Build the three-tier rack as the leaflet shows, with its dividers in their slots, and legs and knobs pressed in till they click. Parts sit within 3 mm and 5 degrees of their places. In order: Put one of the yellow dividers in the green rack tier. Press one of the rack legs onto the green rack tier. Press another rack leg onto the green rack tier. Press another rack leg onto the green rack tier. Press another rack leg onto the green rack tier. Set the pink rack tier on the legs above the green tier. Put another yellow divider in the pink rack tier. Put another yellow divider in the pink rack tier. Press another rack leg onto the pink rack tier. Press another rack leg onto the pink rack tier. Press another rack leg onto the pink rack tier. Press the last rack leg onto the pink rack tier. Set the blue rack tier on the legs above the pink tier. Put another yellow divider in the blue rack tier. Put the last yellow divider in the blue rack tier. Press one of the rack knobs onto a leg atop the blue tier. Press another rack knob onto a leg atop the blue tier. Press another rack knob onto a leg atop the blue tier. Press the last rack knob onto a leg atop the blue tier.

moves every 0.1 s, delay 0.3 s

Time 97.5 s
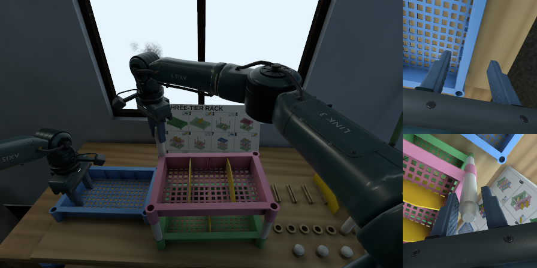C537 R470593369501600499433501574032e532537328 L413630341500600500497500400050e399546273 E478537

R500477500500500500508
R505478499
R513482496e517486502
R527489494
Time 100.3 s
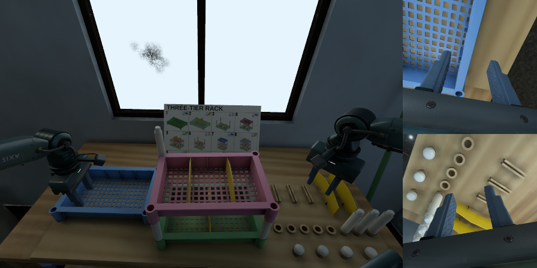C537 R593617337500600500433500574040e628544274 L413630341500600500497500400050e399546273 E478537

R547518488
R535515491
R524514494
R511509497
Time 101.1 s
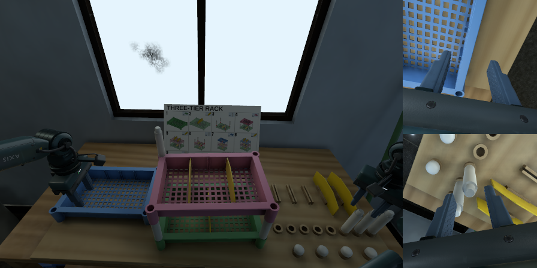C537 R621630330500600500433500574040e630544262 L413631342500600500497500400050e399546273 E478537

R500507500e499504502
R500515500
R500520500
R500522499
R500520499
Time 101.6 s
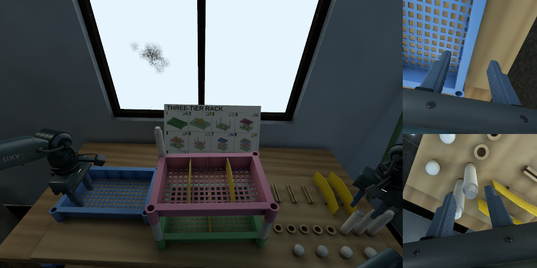C537 R621633330500600500433500574040e630545264 L413630342500600500497500400050e399546273 E478537

R500516500
R500509500
hold
R500500500
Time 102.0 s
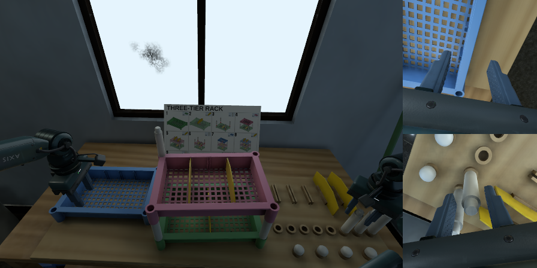C537 R621642329500600500433501574040e630545268 L413631342500600500497500400050e399546273 E478537

R500500500500500500460
hold
hold
hold
hold
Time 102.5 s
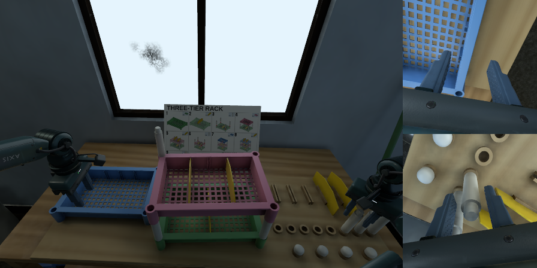C537 R621643329500600500433500574032e630545269 L413631342500600500497500400050e399546273 E478537

hold
hold
R500496500
R500492500
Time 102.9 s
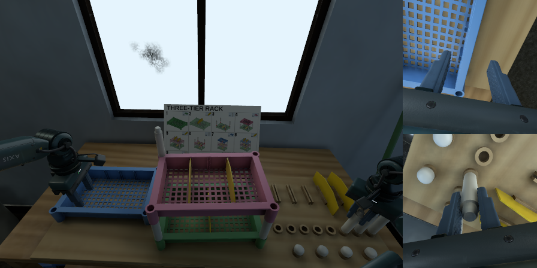C537 R621643329500600500433500574022e630545269 L413631342500600500497500400050e399546273 E478537

R500486500
R500479500
R497472500e502502484
R492467499
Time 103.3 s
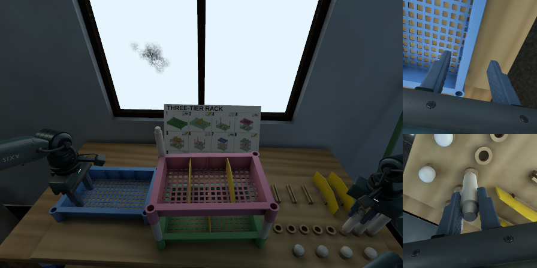C537 R621639329500600500433500574022e630545267 L413631342500600500497500400050e399546273 E478537

R480466498
R467466497
R459468497
R456469496
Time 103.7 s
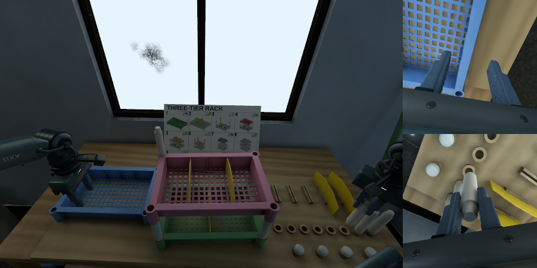C537 R616625329500600500433500574022e631545260 L413630342500600500497500400050e399546273 E478537

R455470496e499503508
R455470496e499504513
R455470496e498501518
R455470496e497500523
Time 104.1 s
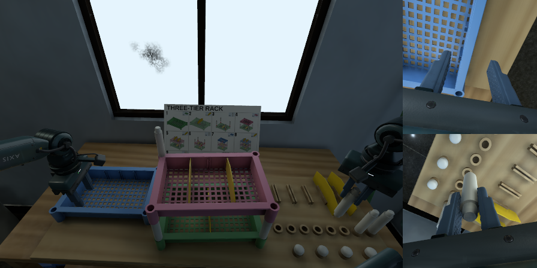C537 R598611328501600500433500574022e631544262 L413630342500600500497500400050e399546273 E478537

R455469496
R456471496
R455472496
R453474496
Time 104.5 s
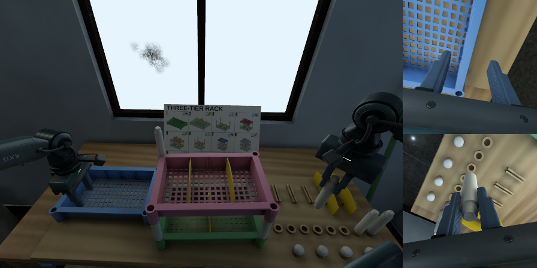C537 R578598326500600500433500574022e629544272 L413630342500600500497500400050e399546273 E478537

R451480496
R449485496
R449489496e469488546
R447492496
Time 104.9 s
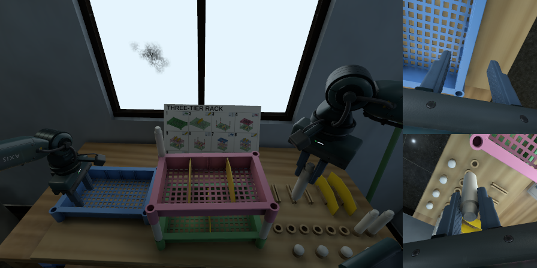C537 R557586325500600500433500574022e622542290 L413630342500600500497500400050e399546273 E478537

R447496496
R447498495
R446498495
R445499495e448489532
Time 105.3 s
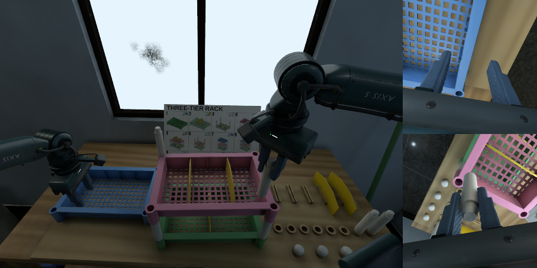C537 R533583323501600500433500574022e606537310 L413630342500600500497500400050e399546273 E478537

R446500496e447489526
R447500496
R447501495
R446501495
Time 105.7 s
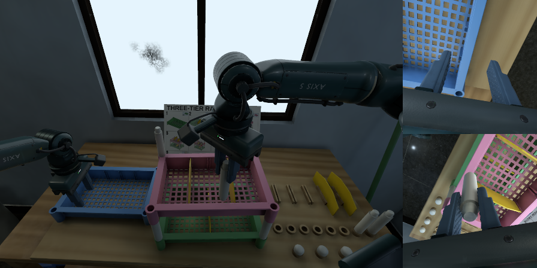C537 R509582321501600500433500574022e584533325 L413631342500600500497500400050e399546273 E478537

R448502496
R451503497
R461503497
R473502498
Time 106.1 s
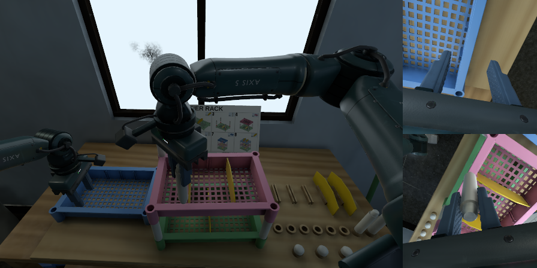C537 R486583319501600500433500574022e559532331 L413630342500600500497500400050e399546273 E478537

R486501499
hold
hold
hold
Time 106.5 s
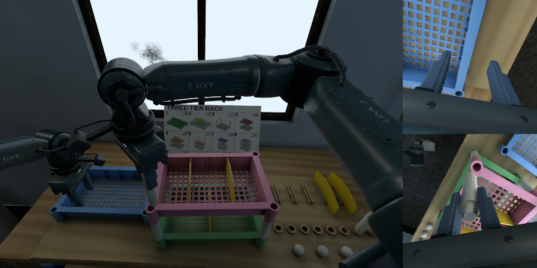C537 R473584318500600500433500574022e547532331 L413630342500600500497500400050e399546273 E478537

R500500500
R499501501
R496504503
R494508505499500499500
R494510505
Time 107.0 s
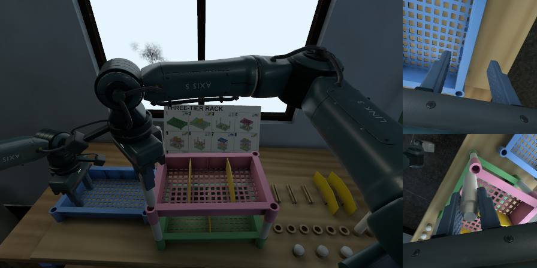C537 R473584318500600500433500574022e546532331 L413630342500600500497500400050e399546273 E478537

R495511504
R498512502
R499512500
R500513500e499502500
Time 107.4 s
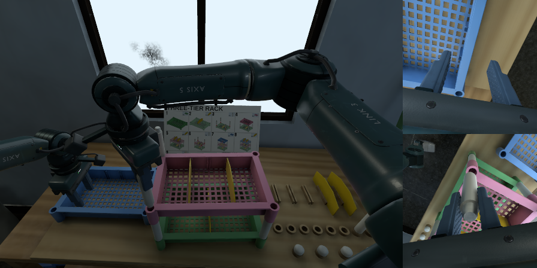C537 R471587320501600499433501574022e544534331 L413630342500600500497500400050e399546273 E478537

R500513500
R500513500
R500513500
R500517500
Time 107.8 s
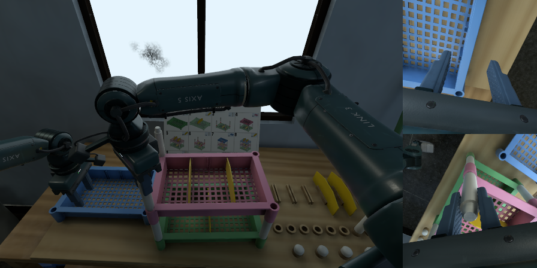C537 R470594320501600500433501574022e544536331 L413630342500600500497500400050e399546273 E478537

R500520500
hold
hold
R500519500499500500500
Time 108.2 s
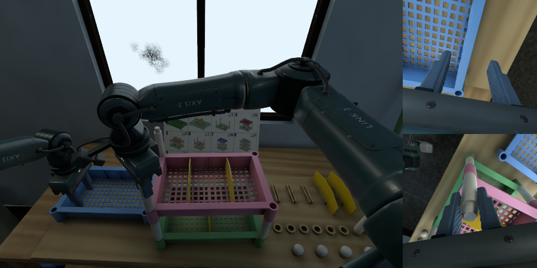C536 R470594321501600500433500574022e543536331 L413630342500600500497500400050e399547274 E478537

hold
hold
hold
hold
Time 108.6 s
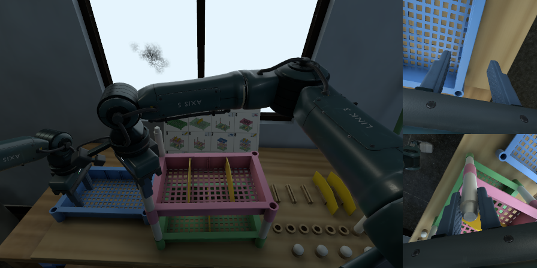C536 R470594321501600500433500574022e543536331 L413630342500600500497500400050e399547274 E478537

hold
hold
hold
hold
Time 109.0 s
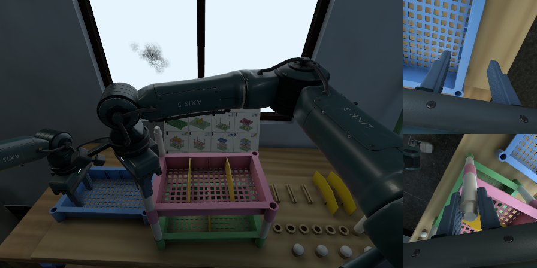C536 R470594321501600500433500574022e543536331 L413630342500600500497500400050e399546274 E478537

R500510500
R500503501499500500510
R499501500
hold
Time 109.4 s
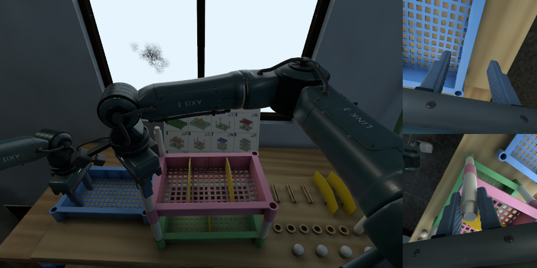C536 R470594321501600500433500574022e543536331 L413630342500600500497500400050e399546274 E478537

hold
R500499500
R500496501
R500492501
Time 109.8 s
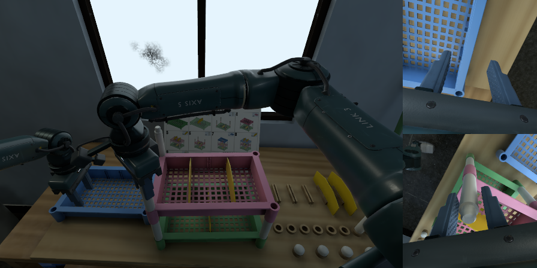C537 R470594320501600499433501574032e544536331 L413630342500600500497500400050e399546273 E478537

R500487500
R500484500
R500480500
R501477500500500500508
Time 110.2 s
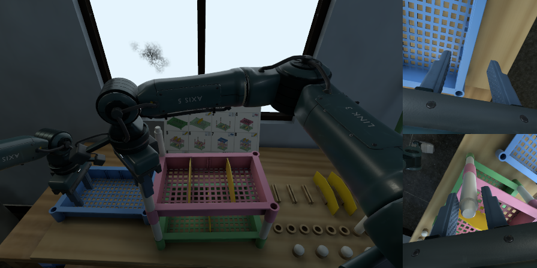C537 R470591320501600499433501574032e544535331 L413630342500600500497500400050e399546273 E478537

R507478501
R515483501
R528492502
R541499503
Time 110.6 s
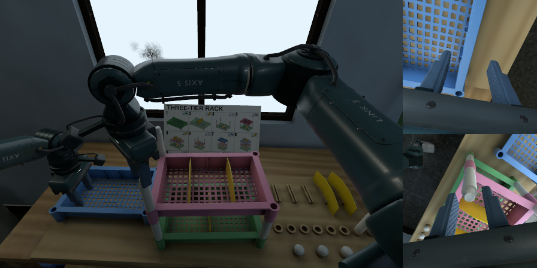C537 R471581320500600499433501574040e545530330 L413630342500600500497500400050e399546273 E478537

R549506503
R551511503
R552515503
R551517503e550509487
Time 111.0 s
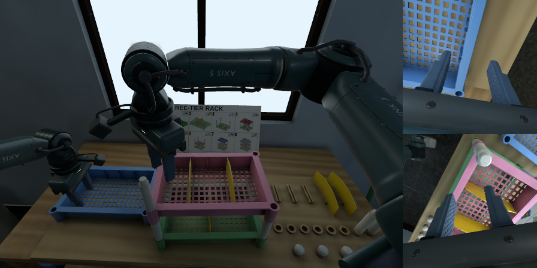C537 R487580321500600500433500574040e561531330 L413630342500600500497500400050e399546273 E478537

R550517503e550507482
R550517503
R550517503
R550517503
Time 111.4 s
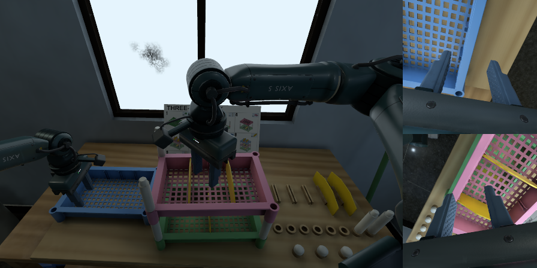C537 R510587323500600499433500574040e585535324 L413630342500600500497500400050e399546273 E478537

R550517503
R550517503
R549517503
R549517504501500500500
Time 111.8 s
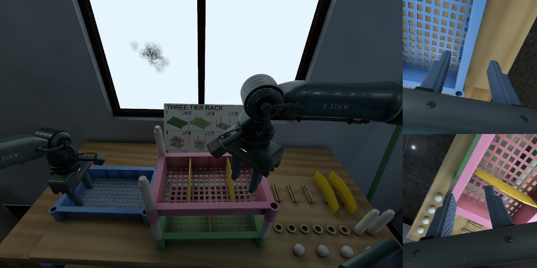C537 R533594324500600499433501574040e606540311 L413630342500600500497500400050e399546273 E478537

R550517504
R551517503
R551517503
R551517504
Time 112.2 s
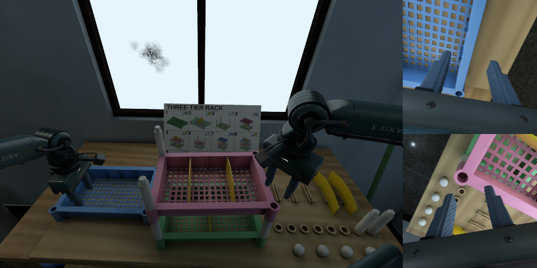C537 R555601325500600500433500574040e621543291 L413630342500600500497500400050e399546273 E478537

R550517504
R549517504
R550517503e506500471 Le501500500
R550517503
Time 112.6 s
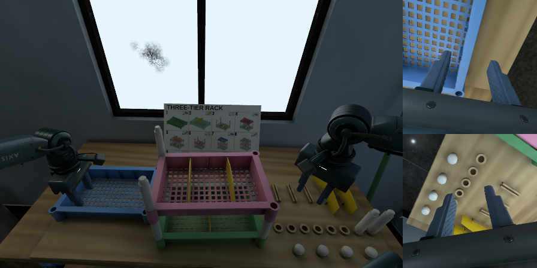C537 R577609326500600500433500574040e628543273 L413630342500600500497500400050e399546273 E478537

R550517504
R551517504
R551517504e502500489
R550517503e502502493
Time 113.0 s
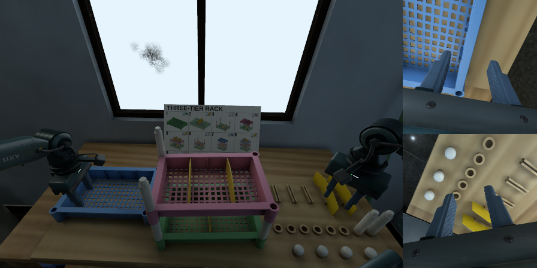C537 R602618328500600500433500574040e630543263 L413631342500600500497500400050e399547273 E478537

R548516504e501501497
R543515503e501500502
R532515502e500501505
R520513502e500501505
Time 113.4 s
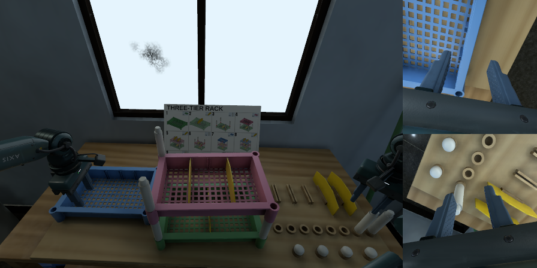C537 R622624329500600500433500574040e631543260 L413630342500600500497500400050e399547273 E478537

R510507501e500501503
Re500500501
hold
hold
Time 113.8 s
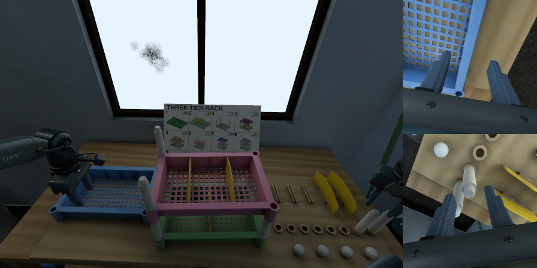C537 R632629329500600499433500574040e631543262 L413630341500600500497500400050e399546273 E478537

R499509500
R499518499
R500521499
R500521499
R500519500
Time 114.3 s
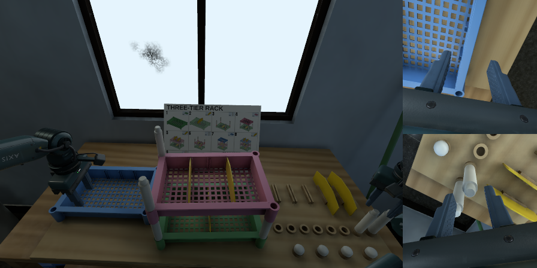C537 R632632329500600500433501574040e630543263 L413630342500600500497500400050e399546273 E478537

R500515500
R500508500
hold
hold
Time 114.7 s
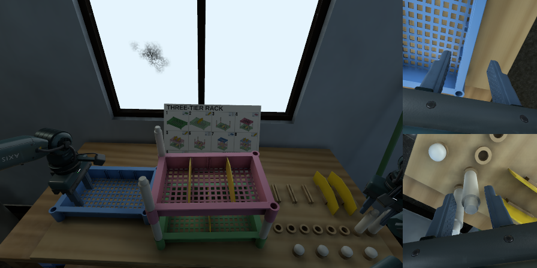C537 R632641329500600500433501574040e630544268 L413630342500600500497500400050e399546273 E478537

R500500500500500500460
hold
hold
hold
hold
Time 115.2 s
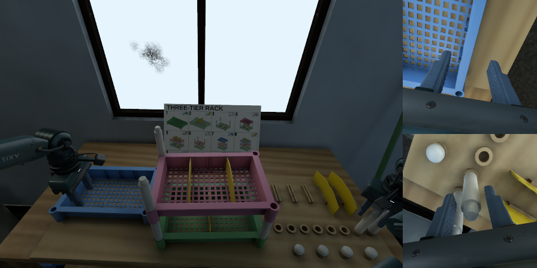C537 R632642329500600500433501574034e630544268 L413630342500600500497500400050e399546273 E478537

hold
R500499500
R500496500
R500491500
R500484500e501500488
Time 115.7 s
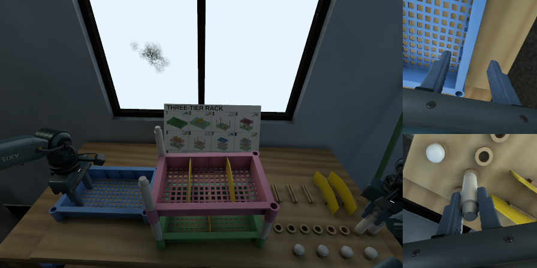C537 R632642329500600500433501574022e630544268 L413630342500600500497500400050e399546273 E478537

R499478500e502500486
R496472502e502499486
R491468504e502498489
R478469510e501498498
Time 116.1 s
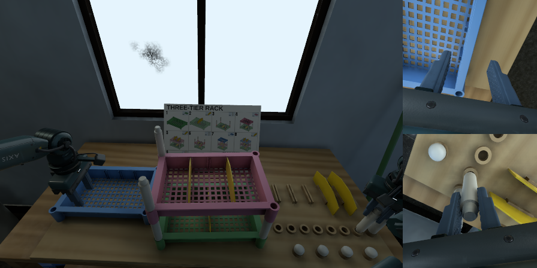C537 R631635329500600500433500574022e630544264 L413630342500600500497500400050e399546273 E478537

R466472516e499500508
R459474519
R457474520
R457476520
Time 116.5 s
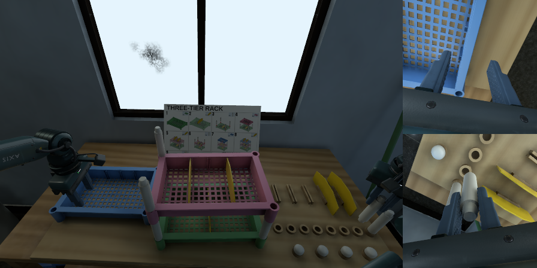C537 R624624332500600500433500574022e630544263 L413630342500600500497500400050e399547273 E478537

R456476520
R457476520
R456475521
R456475521
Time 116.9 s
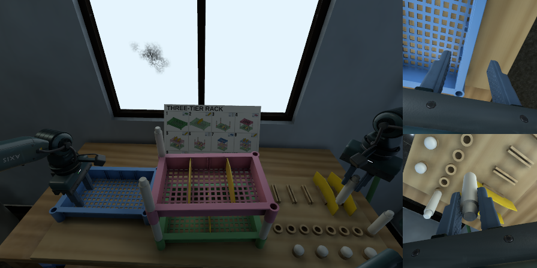C537 R603611342500600500433501574022e628544274 L413631342500600500497500400050e399547273 E478537

R457475520
R456475520
R456476520
R457476520
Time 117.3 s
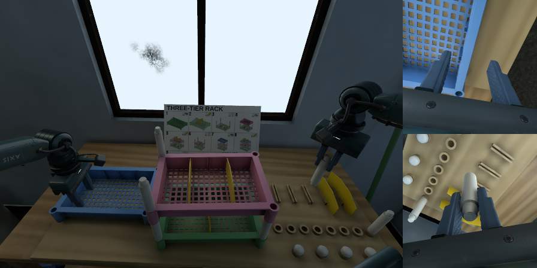C537 R586601350500600500433501574022e623543288 L413631342500600500497500400050e399547273 E478537

R457476521
R457480520e471490533
R459484519e471488529
R468489516e476493522
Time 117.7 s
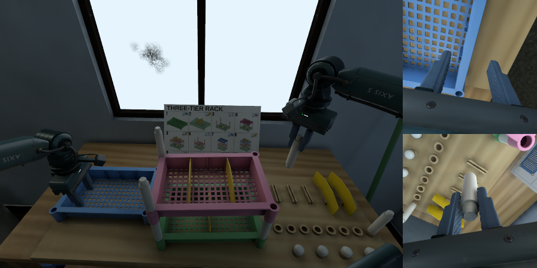C537 R567591360500600499433501574022e613541304 L413631342500600500497500400050e399547273 E478537

R478494510e483496514
R489498505e491497507
Re498501502
R500500500
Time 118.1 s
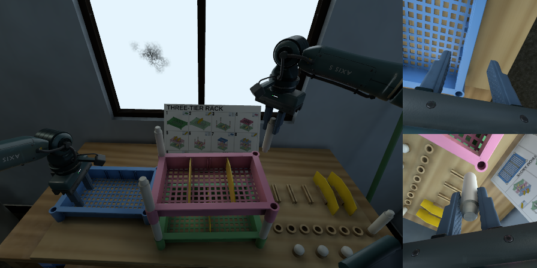C537 R550584367500600499433501574022e602537314 L413630342500600500497500400050e399547273 E478537

hold
hold
R498504501
R497508503
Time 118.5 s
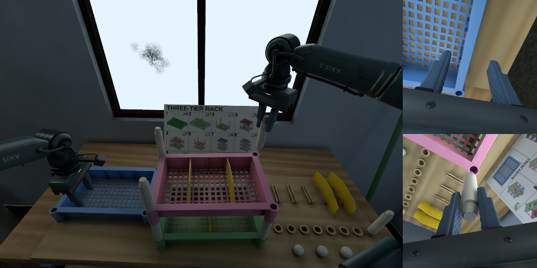C537 R549584368500600500433500574022e601538315 L413631342500600500497500400050e399547273 E478537

R497511504
R497512503
R499512501
R500512500
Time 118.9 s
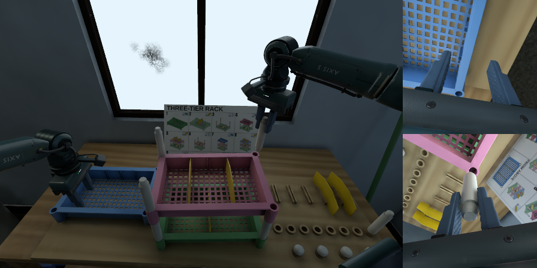C537 R548587369500600500433500574022e600539316 L413631342500600500497500400050e399547273 E478537

R500512500
R500513500
R500514500
R500513500
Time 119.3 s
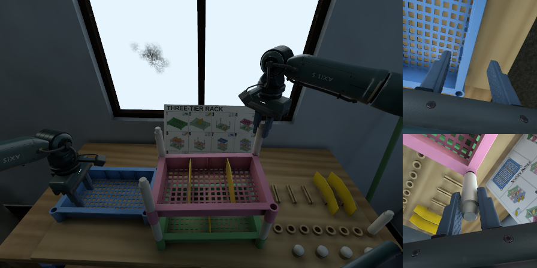C537 R548592369500600500433500574022e600541316 L413631342500600500497500400050e399547273 E478537

R500518500
R500521501
R501521500
hold
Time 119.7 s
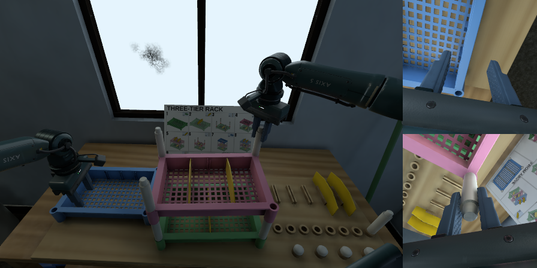C536 R548595370500600500433500574022e600541317 L413631342500600500497500400050e399547274 E478537

hold
R500511500
R500503500499500500510
R500501500
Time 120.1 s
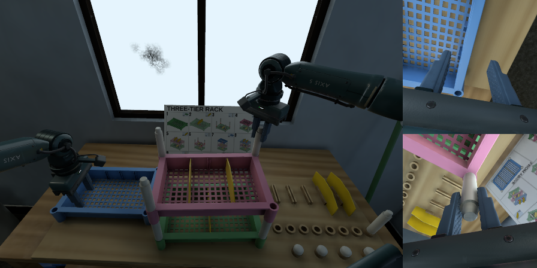C536 R548595370500600501433500574022e600542317 L413631342500600501497501400050e399547274 E478537

hold
hold
R500498500
R500496501
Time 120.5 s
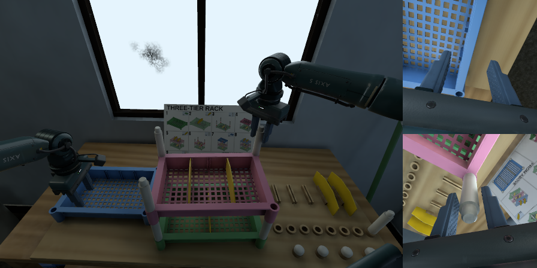C537 R548595369500600500433501574032e600541316 L413631342500600500497500400050e399547273 E478537

R500492500
R500487500
R500483500
R500479500
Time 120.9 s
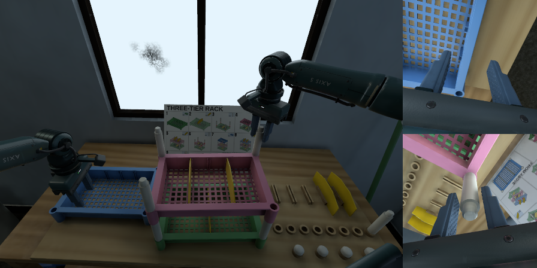C537 R548593369500600500433500574032e600541316 L413631342500600500497500400050e399547273 E478537

R501477500500500500508
R506479497
R515484493
R528491488
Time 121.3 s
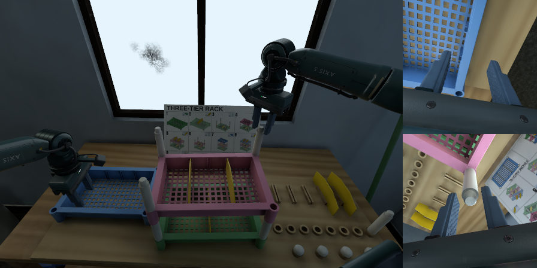C537 R548584369500600500433500574032e600538316 L413631342500600500497500400050e399547273 E478537

R540500484
R546511481
R547519480
R545524481
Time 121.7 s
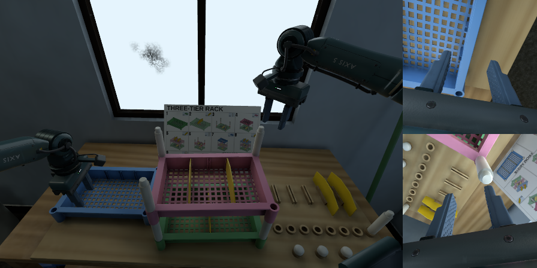C537 R560580364500600500433500574040e608538309 L413631342500600500497500400050e399547273 E478537

R544527482
R544528482
R544527481
R544527481
